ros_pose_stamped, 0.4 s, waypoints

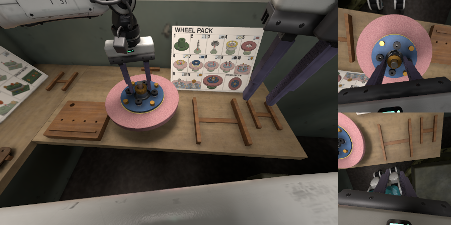R 300 -211 303, 0 0 -100, -42 -91 0, 35. L 501 69 166, 0 0 -100, -13 99 0, 56. Base. Head -5 54. Camera 143 -7 484, 58 -6 -81, -9 -100 0
right_pose: {position: {x: 0.2999, y: -0.2106, z: 0.3025}, orientation: {x: 0.977, y: -0.213, z: 0.001, w: 0.000}}
right_gripper: {position: 0.0351}
left_pose: {position: {x: 0.5014, y: 0.0695, z: 0.1659}, orientation: {x: 0.064, y: -0.998, z: -0.002, w: 0.000}}
left_gripper: {position: 0.0560}
base: {forward: 0.0000, left: 0.0000, turn_left: 0.000}
head: {pan: -0.095, tilt: 0.943}

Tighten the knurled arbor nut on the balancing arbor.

right_pose: {position: {x: 0.2998, y: -0.2106, z: 0.3028}, orientation: {x: 0.977, y: -0.213, z: 0.001, w: 0.000}}
left_pose: {position: {x: 0.5010, y: 0.0695, z: 0.1664}, orientation: {x: 0.509, y: -0.861, z: -0.002, w: 0.001}}
base: {forward: 0.0001, left: 0.0000, turn_left: 0.000}
head: {pan: -0.096, tilt: 0.943}
